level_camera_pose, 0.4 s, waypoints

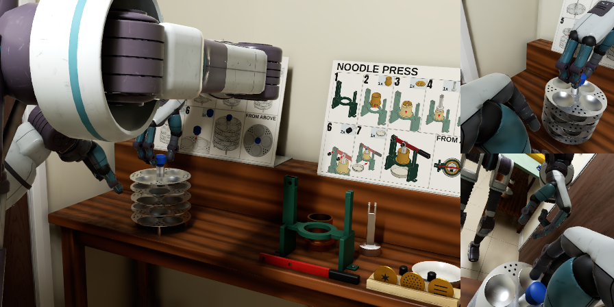R -180 428 1696, -2 100 1, -77 -1 -64, 38, tips 21 29 153, 34 87 154, 9 87 155. L -275 456 1539, 54 82 19, 33 0 -94, 18, tips 21 -31 153, 23 -85 155, 9 -54 92. Base. Camera 625, 0 24 97, 100 -1 0
R455607674498600501423499436038t500500500i500500500m500500500 L431614635554582519533500406018t500500500i500500500m500500500 B500500500

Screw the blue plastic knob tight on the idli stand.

R455607674499600500430499428038t500499500i500500499m500501499 L431614635554582519534500406018i500500499
